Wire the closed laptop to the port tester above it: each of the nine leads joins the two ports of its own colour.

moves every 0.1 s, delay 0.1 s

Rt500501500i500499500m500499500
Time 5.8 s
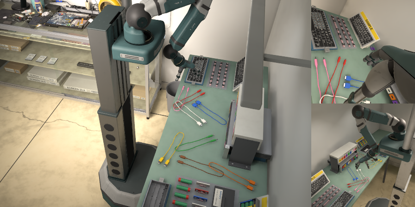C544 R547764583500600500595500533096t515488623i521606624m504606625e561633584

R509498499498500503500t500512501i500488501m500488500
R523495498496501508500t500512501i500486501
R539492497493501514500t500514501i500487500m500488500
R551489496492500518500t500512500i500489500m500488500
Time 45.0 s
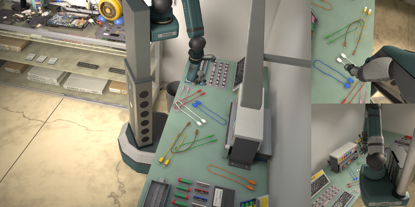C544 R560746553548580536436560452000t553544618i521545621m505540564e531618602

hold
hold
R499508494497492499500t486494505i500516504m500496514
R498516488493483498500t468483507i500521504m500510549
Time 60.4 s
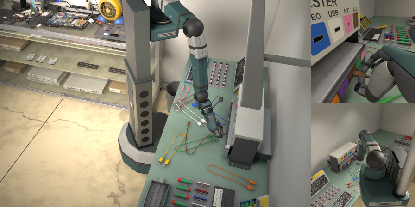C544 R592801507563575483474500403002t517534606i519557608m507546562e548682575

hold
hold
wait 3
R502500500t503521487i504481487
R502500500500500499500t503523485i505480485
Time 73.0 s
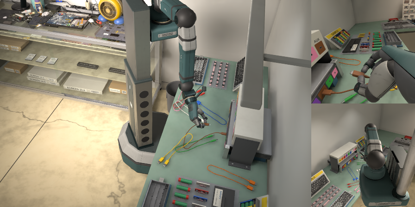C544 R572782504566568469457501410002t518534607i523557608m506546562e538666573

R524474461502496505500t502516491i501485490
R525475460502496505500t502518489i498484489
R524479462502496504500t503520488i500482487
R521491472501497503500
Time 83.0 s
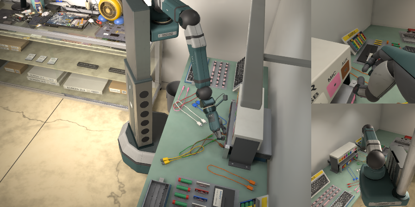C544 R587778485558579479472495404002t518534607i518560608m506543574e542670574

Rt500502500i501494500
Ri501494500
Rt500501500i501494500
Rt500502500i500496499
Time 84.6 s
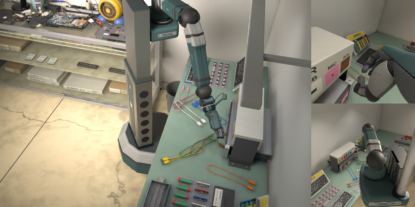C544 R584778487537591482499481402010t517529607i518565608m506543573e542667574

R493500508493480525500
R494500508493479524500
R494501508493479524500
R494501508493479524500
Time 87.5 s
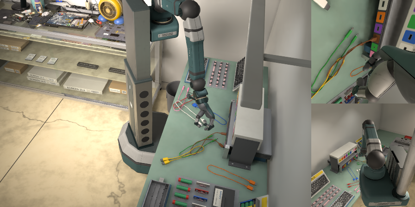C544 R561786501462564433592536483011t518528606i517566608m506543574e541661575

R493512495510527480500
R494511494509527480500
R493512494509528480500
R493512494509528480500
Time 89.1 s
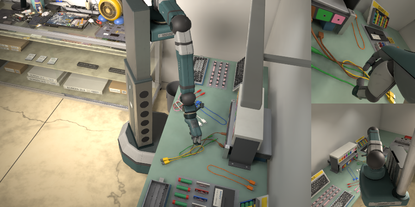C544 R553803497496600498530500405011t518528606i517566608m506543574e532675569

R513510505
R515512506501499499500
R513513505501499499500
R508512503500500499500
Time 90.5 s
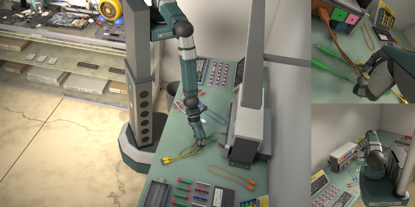C544 R560810500498600499531500405004t518532606i518561608m506543574e535682570

Rt500502500i500495500
Rt500503500i501495500
Rt500503500i501495500
Rt500503500i501495500
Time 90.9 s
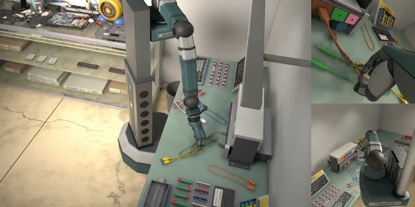C544 R560810500498600499531500405000t518535607i519554608m506543574e535682570

Rt500503500i501495499
Rt500504499i501495498
Rt500505499i500496498
Rt500504497i500496497
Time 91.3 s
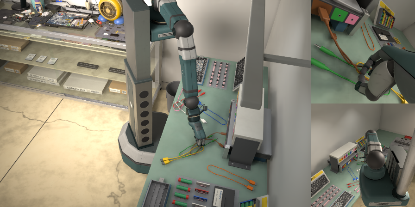C544 R560810500498600499531500405000t518537607i520551608m506543574e535682570

Rt501514492i502487491m500500498
Rt503521485i505481484m500500497
Rt504523483i505480482m500500497
Rt504522484i505480483m500500497
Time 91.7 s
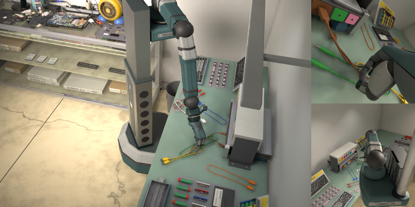C544 R560810500498600499531500405000t518540605i520549606m506543571e535682570

Rm500500497
Rm500500497
Rm500500497
Rm500500497
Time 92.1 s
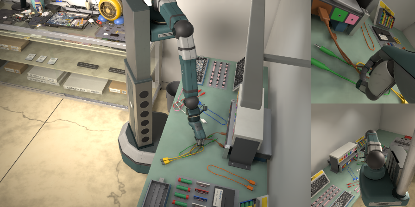C544 R560810500498600499531500405000t518540605i520549607m507543567e535682570

R500499500m500500497
R499494502500499501500
R497488503500498502500m500501498
R495482506499497503500
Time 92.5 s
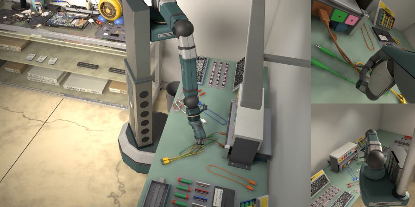C544 R559808501497600499532500405000t518540605i520549607m507544564e535679570

R493479508499496503500
R492478510498495504500m500501499
R490479511498494505500
R489481512498494505500
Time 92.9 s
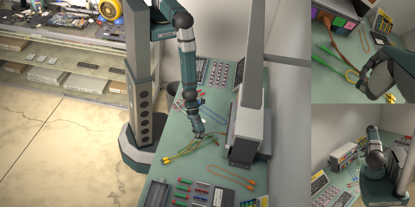C544 R555799504492600496539499408000t518540605i520549607m507545563e534668571

R489482514498494505500
R488483515498493506500
R487485516497492507500
R486488517496491508500
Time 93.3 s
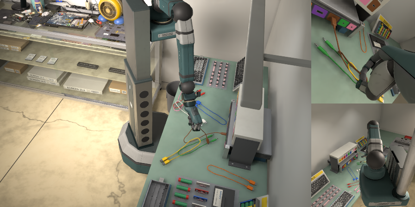C544 R550792510484598490548499412000t518540605i520549607m507545563e532659573

R485490517496491508500
R487492514496492507500
R490493511497494506500
R494496506499496503500
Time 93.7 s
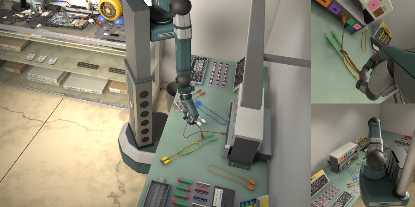C544 R544788516476595482559500419000t518540605i520549607m507545563e530653575

hold
R500500500500500500500
R500500500
hold
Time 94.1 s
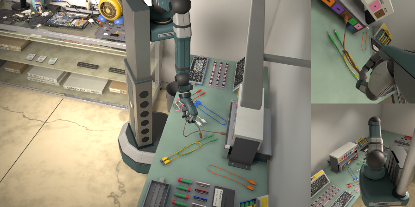C544 R544787517475595481559500419000t518540605i520549607m507545563e530653575

hold
hold
hold
R500496505500499501500
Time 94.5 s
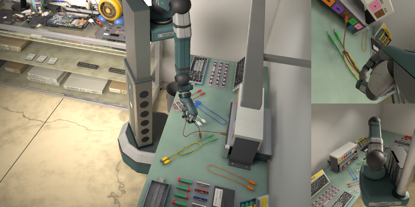C544 R544787517475595482559500419000t518540605i520549607m507545563e530653575

R500492510499498501500
R501488514499497501500
R501486517499497502500
R501486518498496502500
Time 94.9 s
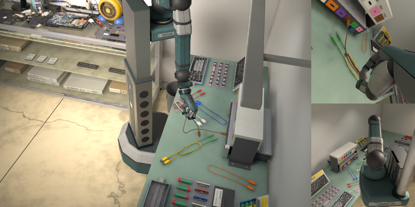C544 R544782523474594478563500422000t518540605i520549607m507545563e530647577

R501488519498495502500
R500491521498494503500
R500494522497493504500
R500498520496493504500
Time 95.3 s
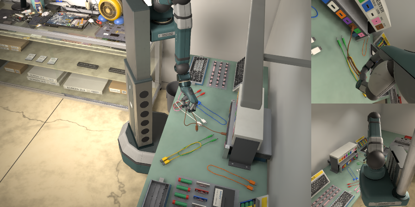C544 R544778532471592472570500428000t518540605i520549607m507545563e531642580

R500500516497494503500
R500500509499497502500
hold
R500500500
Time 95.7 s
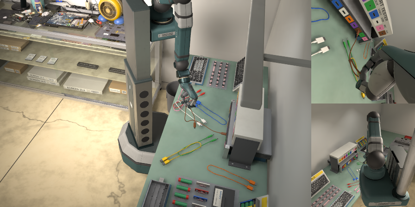C544 R544778535470590469573500431000t518540605i520549607m507545563e532642581

hold
hold
hold
R498502505499499501500
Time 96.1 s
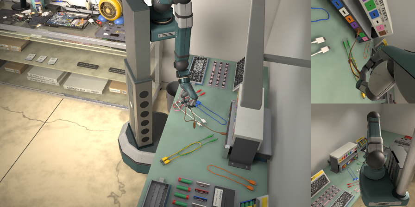C544 R544779535470590469573500431000t518540605i520549607m507545563e532642581

R497504510498497502500
R496506515497496503500
R495507519496496503500
R494509520496496503500
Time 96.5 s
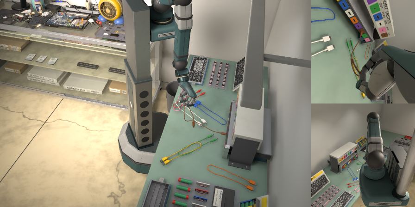C544 R542781540469588464576500435000t518540605i520549607m507545563e533644579

R494510519496496503500
R495514516496495504500
R497517511496495504500
R498519504496496503500
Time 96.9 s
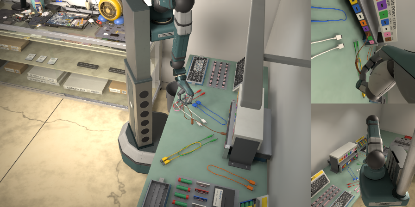C544 R540786547467584456580500440000t518540605i520549607m507545563e534652576

R498519496495497503500
R498517490495497503500
R498514486494497504500
R498512484493497504500
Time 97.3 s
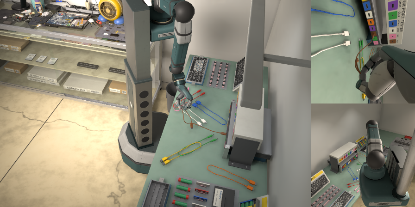C544 R539793543465578448583500444000t518541605i520549607m507545563e534662573

R497510483493497505500
R497510482494497505500
R497510482494497504500
R497509482493498504500
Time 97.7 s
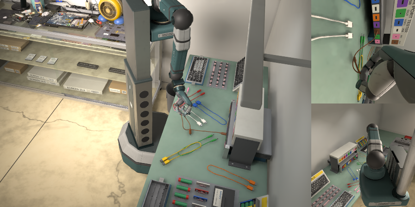C544 R537798535463571440585500448000t518541605i520549607m507545563e533670571

R497509482493498504500
R497509481494498504500
R497509482494499503500
R497507485495499503500
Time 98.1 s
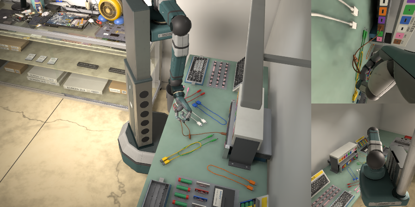C544 R536802526461562432587500450000t518541605i520549607m507545563e532677569

R498505489496499503500
R499502493
R500501498
hold
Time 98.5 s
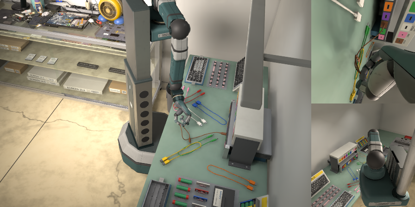C544 R535803523460559430587500451000t518541605i520549607m507545563e531680569

hold
R500501505504502497500
R499502510508505493500
R498504515512508490500
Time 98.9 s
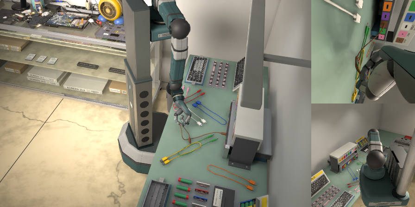C544 R535803525461565435585499448000t518541605i520549607m507545563e531678569

R497505518515511488500
R497505519515512487500
R496505520515513488500
R494505518514514489500
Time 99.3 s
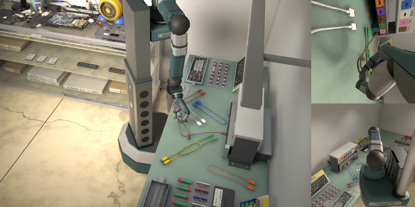C544 R534806534465583457575498434000t518541605i520549607m507545563e530673569

R493506518513515489500
R491506518511515489500
R489506517509515490500
R489505514507514492500
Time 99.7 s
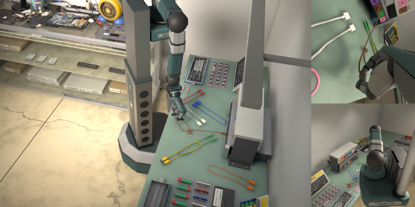C544 R530810543473594481556499417000t518541605i520549607m507545563e527671569

R491504511505511494500
R495503506503506496500
R499501502501502499500
R500500500
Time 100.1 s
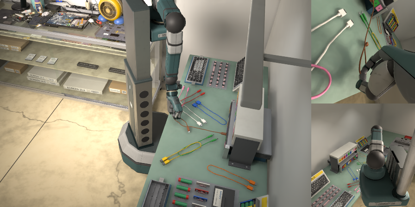C544 R528811546476596487549500413000t518541605i520549607m507545563e525671569

hold
hold
R496500501499500501500
R491500503499500502500
